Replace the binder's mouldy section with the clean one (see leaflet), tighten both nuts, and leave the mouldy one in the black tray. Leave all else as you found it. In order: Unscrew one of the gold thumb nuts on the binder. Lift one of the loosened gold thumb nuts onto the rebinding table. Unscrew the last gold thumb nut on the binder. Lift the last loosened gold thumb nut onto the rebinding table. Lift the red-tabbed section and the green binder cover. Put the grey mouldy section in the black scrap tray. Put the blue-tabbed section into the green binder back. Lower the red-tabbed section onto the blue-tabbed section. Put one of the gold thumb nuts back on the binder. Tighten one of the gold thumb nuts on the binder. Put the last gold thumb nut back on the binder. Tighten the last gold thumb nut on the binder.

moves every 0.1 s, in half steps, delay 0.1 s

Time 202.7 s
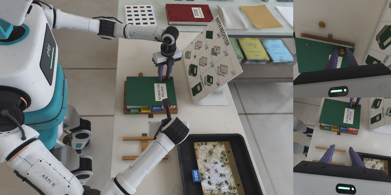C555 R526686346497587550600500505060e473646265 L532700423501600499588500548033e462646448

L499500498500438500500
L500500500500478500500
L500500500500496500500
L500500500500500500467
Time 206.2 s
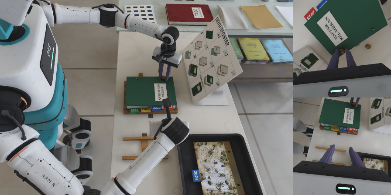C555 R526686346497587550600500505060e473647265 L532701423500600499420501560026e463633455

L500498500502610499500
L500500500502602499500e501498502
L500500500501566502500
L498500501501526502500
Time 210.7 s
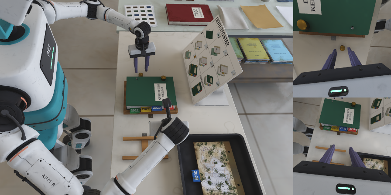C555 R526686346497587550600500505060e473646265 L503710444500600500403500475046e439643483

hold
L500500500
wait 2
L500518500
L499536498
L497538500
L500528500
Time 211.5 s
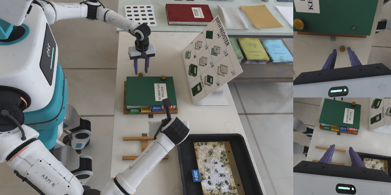C555 R526686346497587550600500505060e473646265 L502714443500600500403500475046e438645483

L500522500
L500518500
L500510500
hold
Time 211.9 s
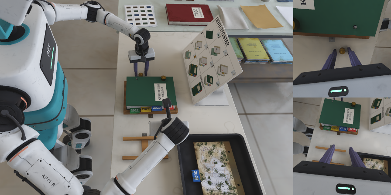C555 R526686346497587550600500505060e473646265 L502719444500600500403500475046e438646482

hold
L500500500500500500474
hold
hold
hold
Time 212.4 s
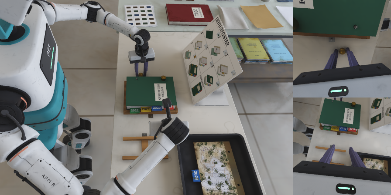C555 R526686346497587550600500505060e473646265 L502719444500600500403500475026e438646482

hold
hold
L500500500500500500493
L500500500500500500504
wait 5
L500482500500486500500
L500464500499472498500
L500454500499468498500
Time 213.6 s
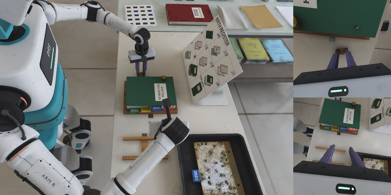C555 R526686346497587550600500505060e473646265 L502716444500600500405500468025e438646482

L500456500500468500500
L500458500501468502500
L500458500501468502500
L499456498500468500500
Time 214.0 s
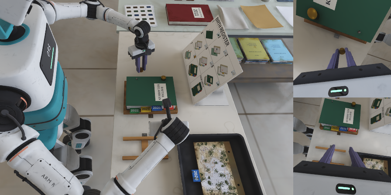C555 R526686346497587550600500505060e473646265 L502707444500600500416500446025e438643484

L499458498500468500500
L500462497500468500500
L499466493498470501500
L497474487500470500500
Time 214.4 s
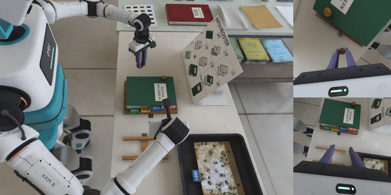C555 R526686346497587550600500505060e473646265 L502697443500600500433500425025e440641484

L496478482500468500500
L494484477500468500500
L493490472500468500500
L493496468500468500500e511500491
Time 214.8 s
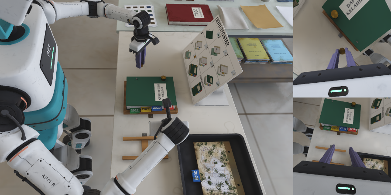C555 R526686346497587550600500505060e473646265 L501694439500600500451500413025e441641483

L491500466500468500500e512492493
L492500463500468500500e511496491
L492500463498468501500
L492500463498468501500
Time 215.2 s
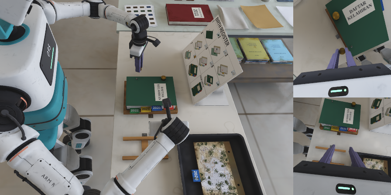C555 R526686346497587550600500505060e473646265 L499694431500600500474500404025e444640481

L491500466500468500500e513498490
L493500468500470500500e512490493
L493500472499472498500e509494493
L496502478499470498500e507500492
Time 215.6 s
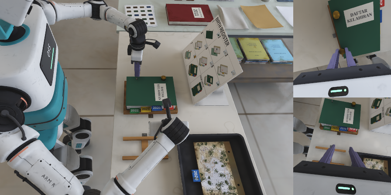C555 R526686346497587550600500505060e473647265 L498694424500600500497500400025e447640478

L496506485500468500500
L498508491500466500500
L499510496500466500500
L500510500500466500500
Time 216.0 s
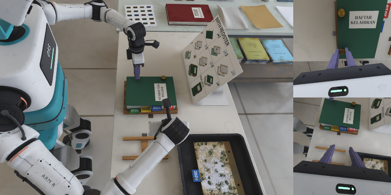C555 R526686346497587550600500505060e473647265 L497695421501600500522500402025e447641476

L501510502500470500500
L500506500500482500500
hold
hold
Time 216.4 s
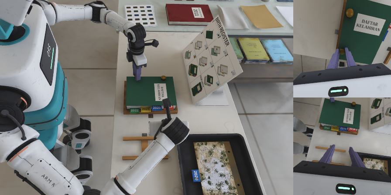C555 R526686346497587550600500505060e473647265 L497697421500600500539500408025e447643476

L500500500500500500500
L500502500
L498506501
L498510501
L500510500
L500508500
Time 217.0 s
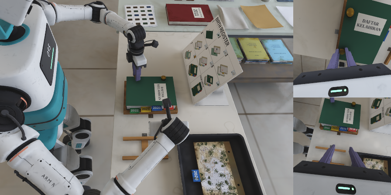C555 R526686346497587550600500505060e473647265 L497698421500600500539500408025e447643476

L500508500
hold
hold
L500502500500546500500
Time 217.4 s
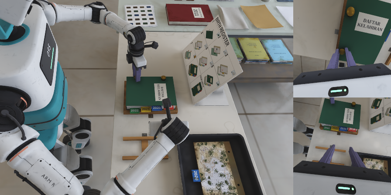C555 R526686346497587550600500505060e473647265 L497700421500600500539500408025e447644476

L500502500500592500500
L500502500500608500500
L500502500500610500500
L500502500500610500500
